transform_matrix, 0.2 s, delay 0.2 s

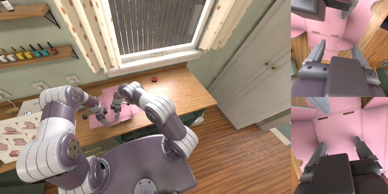R 472 100 19, -3 33 -94, 100 9 0, 86. L 414 179 74, -1 0 -100, -100 -10 1, 80. Base. Camera 7 -22 813, 56 -18 -81, -31 -95 0
right matrix: -0.086 0.996 -0.029 0.472 0.938 0.091 0.334 0.100 0.335 0.001 -0.942 0.019; gripper: 0.086
left matrix: 0.098 -0.995 -0.013 0.414 -0.995 -0.097 -0.003 0.179 0.002 0.013 -1.000 0.074; gripper: 0.080
base: 0.000 0.000 0.000

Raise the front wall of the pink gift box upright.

right matrix: -0.092 0.995 -0.039 0.470 0.938 0.100 0.331 0.100 0.333 -0.006 -0.943 0.009
left matrix: 0.098 -0.995 0.007 0.458 -0.995 -0.098 -0.002 0.183 0.003 -0.007 -1.000 0.072; gripper: 0.078
